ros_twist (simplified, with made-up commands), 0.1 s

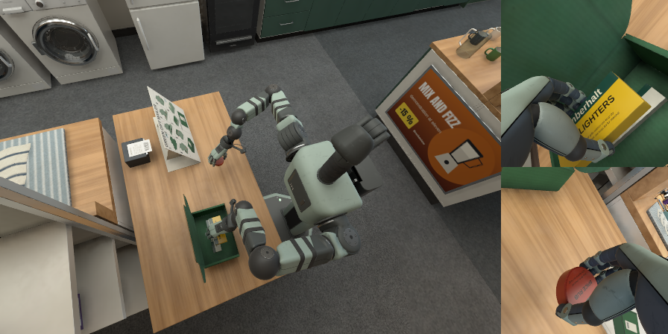R 357 -335 106, -1 0 -100, 96 28 -1, 52, tips 13 10 105, 17 76 107, 3 73 105, -11 71 102. L 459 1 118, -1 0 -100, -100 0 1, 50, tips 12 -5 104, 18 -68 105, 3 -68 105, -11 -68 102. Base. Camera 466 183 1197, -21 -37 -91, -94 32 9

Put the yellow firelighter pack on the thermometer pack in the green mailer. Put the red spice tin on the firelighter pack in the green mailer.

right_twist: {linear: {x: 0.091, y: 0.119, z: 0.020}, angular: {x: 0.02, y: -0.03, z: -0.15}}
right_gripper: {position: 0.037}
right_thumb: {thumb_x: 0.000, thumb_y: 0.000, thumb_z: 0.000}
right_index: {index_x: 0.000, index_y: 0.000, index_z: 0.000}
right_middle: {middle_x: 0.000, middle_y: 0.000, middle_z: 0.000}
right_ring: {ring_x: 0.000, ring_y: 0.000, ring_z: 0.000}
left_twist: {linear: {x: 0.046, y: 0.022, z: -0.070}, angular: {x: 0.00, y: 0.00, z: 0.00}}
left_gripper: {position: 0.035}
left_thumb: {thumb_x: 0.000, thumb_y: 0.000, thumb_z: 0.000}
left_index: {index_x: 0.000, index_y: 0.000, index_z: 0.000}
left_middle: {middle_x: 0.000, middle_y: 0.000, middle_z: 0.000}
left_ring: {ring_x: 0.000, ring_y: 0.000, ring_z: 0.000}
cmd_vel: {linear: {x: 0.000, y: 0.000}, angular: {z: 0.00}}
